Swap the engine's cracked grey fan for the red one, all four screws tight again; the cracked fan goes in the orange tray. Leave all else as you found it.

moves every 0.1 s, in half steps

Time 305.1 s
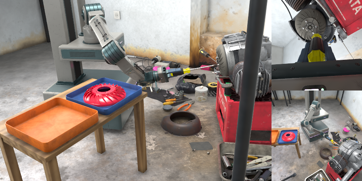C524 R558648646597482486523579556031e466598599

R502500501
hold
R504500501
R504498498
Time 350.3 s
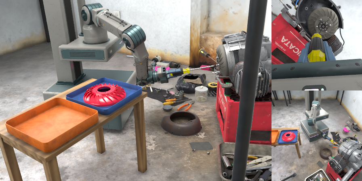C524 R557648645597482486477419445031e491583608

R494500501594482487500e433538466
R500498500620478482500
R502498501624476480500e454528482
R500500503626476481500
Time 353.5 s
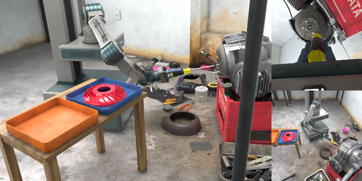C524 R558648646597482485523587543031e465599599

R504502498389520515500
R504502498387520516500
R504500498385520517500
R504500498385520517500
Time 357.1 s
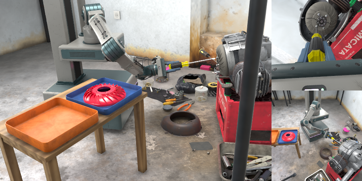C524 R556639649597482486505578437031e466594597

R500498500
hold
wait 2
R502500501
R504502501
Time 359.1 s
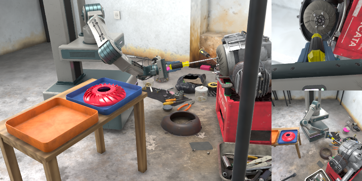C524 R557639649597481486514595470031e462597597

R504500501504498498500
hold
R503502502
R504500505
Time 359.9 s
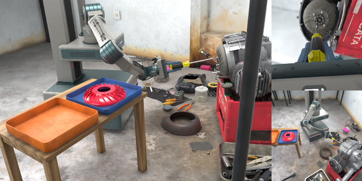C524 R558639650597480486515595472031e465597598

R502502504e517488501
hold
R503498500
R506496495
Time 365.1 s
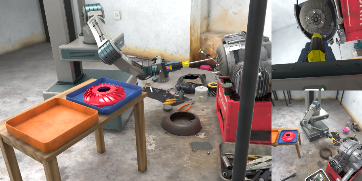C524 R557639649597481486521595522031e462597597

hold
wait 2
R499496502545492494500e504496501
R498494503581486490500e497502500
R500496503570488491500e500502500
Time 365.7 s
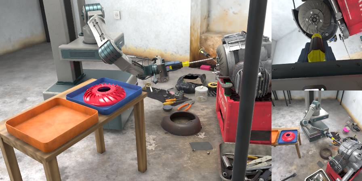C524 R557638650597482486523585548031e462597597

R504498501e510496500
R506498499e522486502
R502498497e522482502
R504500495e514486501
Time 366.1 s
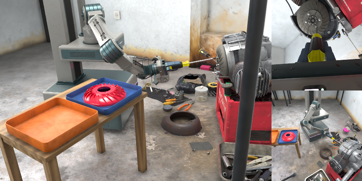C524 R557638650597482486523577559031e465595597

R504500495
R502500494
R502500494
R503500492
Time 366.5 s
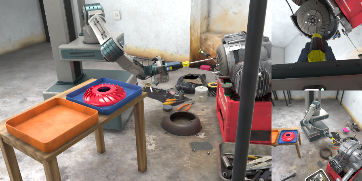C524 R557638649597482487523577559031e465594597

hold
R503500492
hold
R507498498
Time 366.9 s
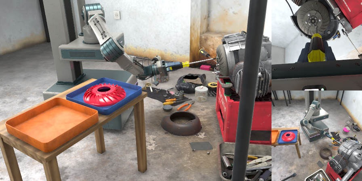C524 R557639649597482487523577559031e465594597

R510496503
hold
hold
R510496497
hold
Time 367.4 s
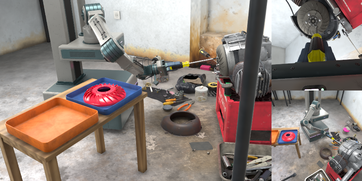C524 R557639649597482486523577559031e465595597

hold
R507496501
R503498502
R505498504
R505498504
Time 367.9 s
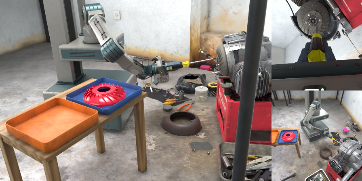C524 R557638649597482485523577559031e465595597

R505496504
R504496505
R504496505
hold
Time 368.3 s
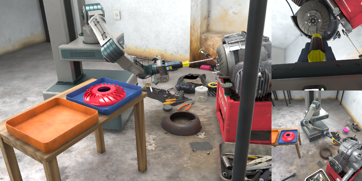C524 R557638650597482484524577559031e466595597

R506498499
R506500495
R505500494
hold
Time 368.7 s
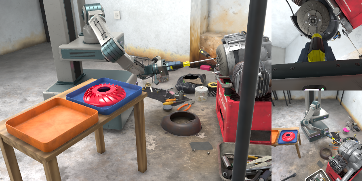C524 R558638649597482485523577559031e466595597

R504498498500500500500
hold
hold
R503500500457508507500
R503500500413516514500
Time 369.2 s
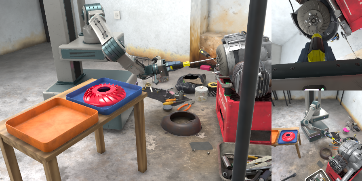C524 R558638649597482485523587543031e467594597

R503502500389522515500
R504502498388520517500
R504502498387522518500
R504500498387522518500
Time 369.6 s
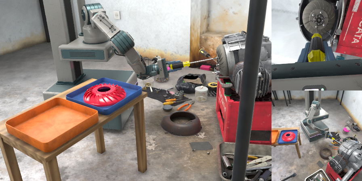C524 R558639650597482485513594467031e478587600

R502502497385522517500
R504502495387522518500
R504500495387522518500e550462524
R504498495387522518500e531476516
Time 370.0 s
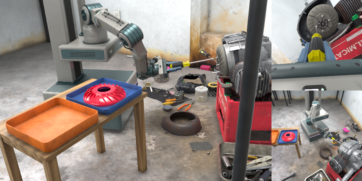C524 R558639649597481486495544410031e489580605

R502498494385522517500e512484504
R502498494385522517500e502496501
R502498494385522517500e502496501
R502496497387522516500e504492501
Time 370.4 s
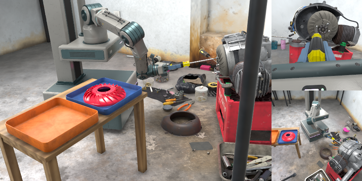C524 R558639649597482486480467408031e491578606

R502496497387522516500e501492498
R502494497394520516500e495496496
R502496497430514509500
R501498498469506504500e498500499
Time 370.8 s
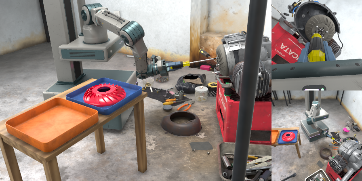C524 R558638648597482486477420445031e491577606

R494500498493502499500e486510492
R487500500507500498500e469518481
R489500501547492491500e445534470
R495500504592484486500e432544467
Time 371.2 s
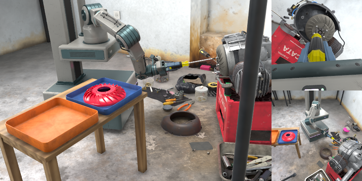C524 R556639649597482485477433430031e485581603

R499498502618478482500e438540475
R500498503623476482500
R500498503624476480500
R500500503626476481500
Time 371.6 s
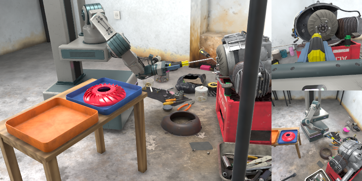C524 R556639649597482485487513402031e473589598

R500498503624476480500
R500498503624476480500
R502498501624476480500e465524496
R502498501623474482500e484510498
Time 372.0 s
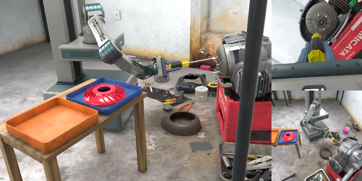C524 R557638650597482485507584446031e463597597

R502498501623474482500e497498498
R499500502623476482500e507496501
R500500500626476481500e497504500
R500500500618478482500e497504500
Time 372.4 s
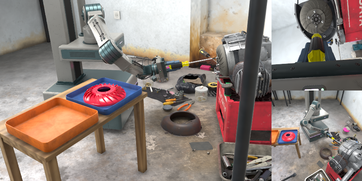C524 R557639650597482486522593531031e463597597

R503498500585484488500
R506498499546490493500e500500500
R505500496518496496500
R502500497506500499500
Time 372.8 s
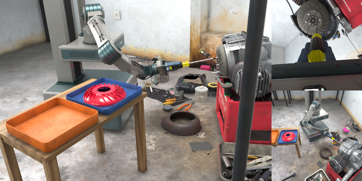C524 R557638650597482486523578558031e462597597

R502498494
R502500494
R502500494
R502500494
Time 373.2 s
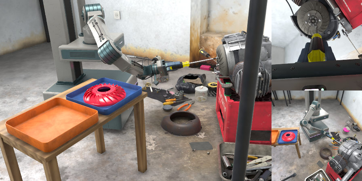C524 R557638649597482486523578559031e462597597

hold
R499502494
R504500498
R506498502
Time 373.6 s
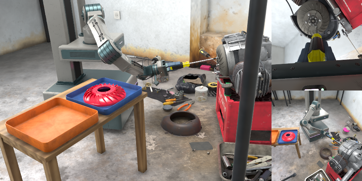C524 R558639649597482487523578559031e462597596

R506496502
R504498501
hold
hold
R503500500458510505500
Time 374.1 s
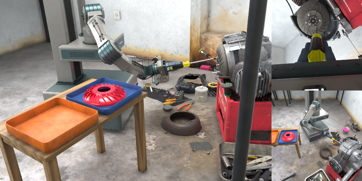C524 R558638649597482486523579557031e462597597

R503500500415518512500
R503502500389522515500
R503502500388522517500
R503502500388522517500
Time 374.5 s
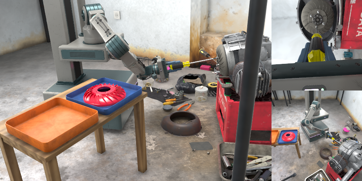C524 R558639649597481486517598486031e471591598

R503500500387522518500
R503500500387522518500
R502500497387522518500
R502502497388522517500
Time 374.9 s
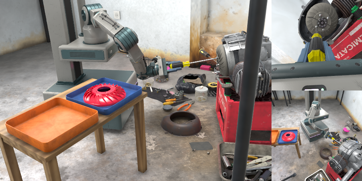C524 R558639649597482486499560420031e483583602

R502500497387522516500
R502500497387522516500e538472519
R502496497387522518500e512486507
R501496498388522517500e497498498
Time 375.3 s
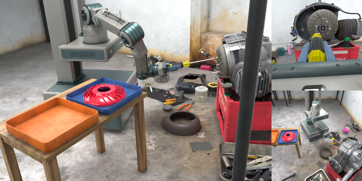C524 R558639648597482486483485403031e491578606

R501496498388522517500e503496502
R501498498388522517500e506492502
R501496498394520516500e498496499
R501498498430514509500e494502495
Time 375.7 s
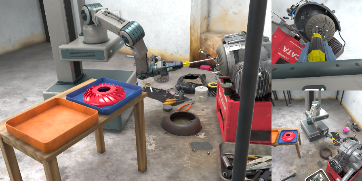C524 R558638648597482486477427435031e491577606

R501498498471506505500
R494500501
R488502503508500499500
R488502503549492492500
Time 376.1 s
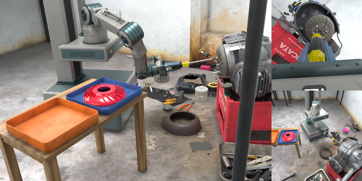C524 R556639649597482485477422442031e490578605

R494500501592484486500
R500498500619478481500e430542466
R502498501624476480500
R500498500624476480500e446536481
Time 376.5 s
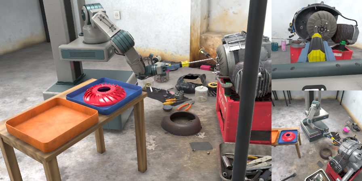C524 R556639649597482485483491402031e478586600

R502500501623474482500
R502500501623474482500
R500498500626476481500
R500498500626476481500
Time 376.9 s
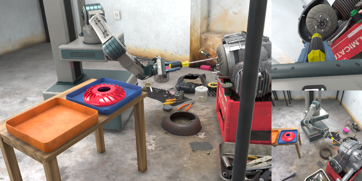C524 R556639649597482485502571430031e468593597

R500500500624476480500e460530497
R500500500624476480500e476518499
R500500503624476480500e496504499
R500498500623476482500e497498498
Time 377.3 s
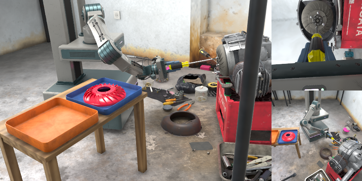C524 R556639649597482485520598510031e462597597

R500500500618476482500e496500499
R502498497585484488500
R506498499549492492500
R504498501e506502502
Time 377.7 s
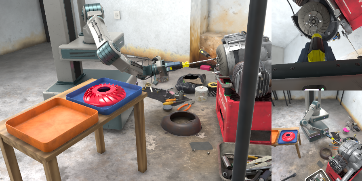C524 R557639649597482485523578559031e460598597

R502498504506498499500e520488500
R502498504e527480501
R502498507e524482501
R504498505e518490503
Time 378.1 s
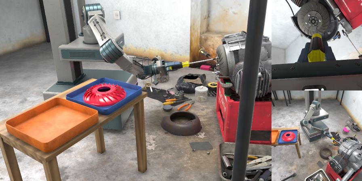C524 R557639649597482485523577559031e464596597

R502498507e509496502
R502496504e504498501
R503496502e504498501
R506498499
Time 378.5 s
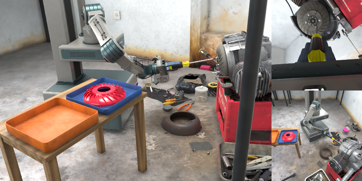C524 R557638650597483485523577559031e465595597

R506500495
hold
hold
hold
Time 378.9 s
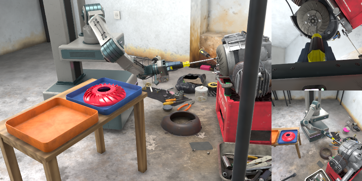C524 R558638649597482486523577559031e465595597

R503500500458508505500
R503500500415516512500
R503500500389520515500
R503502500387520516500
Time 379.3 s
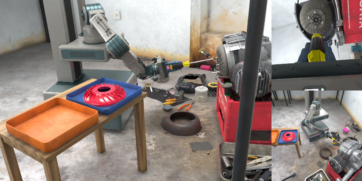C524 R558639649597482485519598506031e472591598

R503502500385520517500
R503502500385522517500
R504502498385520517500
R502502497388520517500
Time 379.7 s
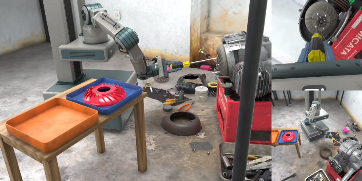C524 R558639649597481486504574433031e484583602

R502500497387520518500e547466524
R502500497387522518500e531476516
R502500497385520517500e515488509
R502498497385522517500e504492501
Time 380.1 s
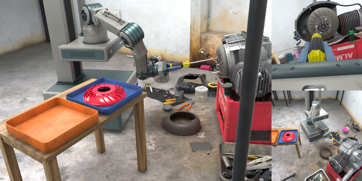C524 R558639649597481486487505401031e490579606

R501498496385522517500e500492497
R501496496388522517500e503490500
R501496496388522517500e508488503
R502496497394520516500e498496499
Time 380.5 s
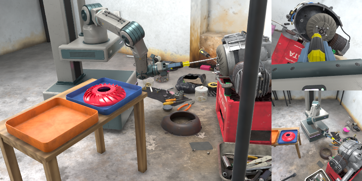C524 R558639648597482486477434429031e491577606

R502496497429514510500e492500494
R501498498469506504500
R494500501e489508494
R487500500507500498500e471516482
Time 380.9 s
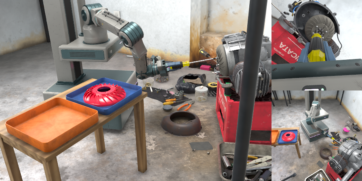C524 R557639648597482486477419446031e490578605

R488500503549492492500e444536471
R495500504592482486500e429546468
R500498503618476482500e438540475
R500500503623476482500
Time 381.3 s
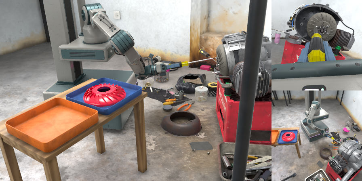C524 R556639649597482486481469407031e478586600

R500498503626476481500
R500498503626476481500
R502498501623476482500
R500498503623476482500
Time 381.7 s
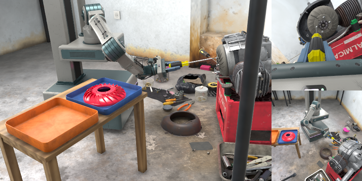C524 R556639649597482485497554416031e467594597

R500498503624476480500e467524497
R500498503626476481500e484512501
R502498501623474482500e497500500
R500500500623476482500e503498500
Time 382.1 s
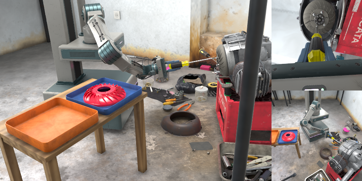C524 R556638650597482486516598487031e462597597

R498500499625476483500e506494499
R500498500619478484500e504498501
R503498500587484486500
R506498499547492491500
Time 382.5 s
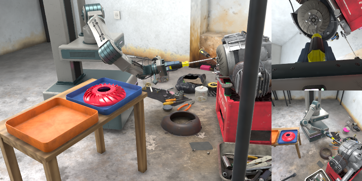C524 R557638650597482485523580555031e462597597

R505500496518496496500
R502500497
R502500494500500500500
hold
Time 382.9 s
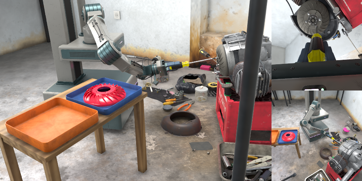C524 R557638649597482486523577559031e461598597

R502500494
R502502494
hold
R502500494
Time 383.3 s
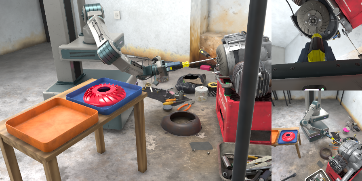C524 R557639649597481487523577559031e461597596

R504498498
R506498502
R506498505
hold
